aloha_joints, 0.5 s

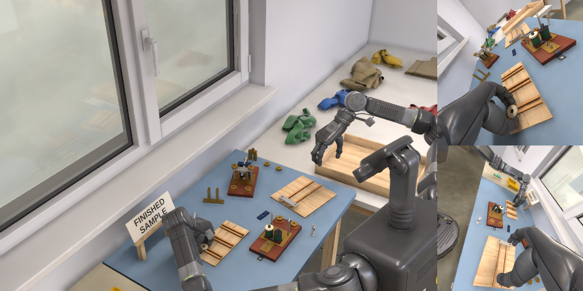R joints 125 66 -100 99 128 -75 -42, 448 -266 190, 0 0 -100, 26 96 0, 69, tips 15 5 125, 24 88 125, 6 89 125, -10 40 66, -22 39 59. L joints 69 45 -50 80 95 -78 -46, 561 230 22, 1 -2 -100, -31 95 -3, 28, tips 15 -25 124, 24 -68 125, 7 -67 125, -10 -40 66, -21 -40 59. Torso joints 217. Base. Camera -361 931 1167, 64 -54 -54, -67 -75 -4
[1.210, 0.788, -0.864, 1.393, 1.653, -1.368, -0.810, 0.29, 0.015, -0.025, 0.124, 0.024, -0.068, 0.125, 0.007, -0.067, 0.125, -0.010, -0.040, 0.066, -0.021, -0.040, 0.059, 2.179, 1.154, -1.747, 1.725, 2.231, -1.317, -0.725, 0.72, 0.015, 0.005, 0.125, 0.024, 0.088, 0.125, 0.006, 0.089, 0.125, -0.010, 0.040, 0.066, -0.022, 0.039, 0.059, 0.217, 0.000, 0.000, 0.000]

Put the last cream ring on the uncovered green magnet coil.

[1.211, 0.788, -0.864, 1.393, 1.653, -1.368, -0.810, 0.08, 0.015, -0.027, 0.124, 0.024, -0.060, 0.125, 0.006, -0.064, 0.126, -0.010, -0.040, 0.066, -0.021, -0.040, 0.059, 2.179, 1.154, -1.747, 1.725, 2.231, -1.317, -0.725, 0.72, 0.015, 0.005, 0.125, 0.023, 0.089, 0.125, 0.006, 0.088, 0.125, -0.010, 0.040, 0.066, -0.021, 0.039, 0.059, 0.217, 0.000, 0.000, 0.000]
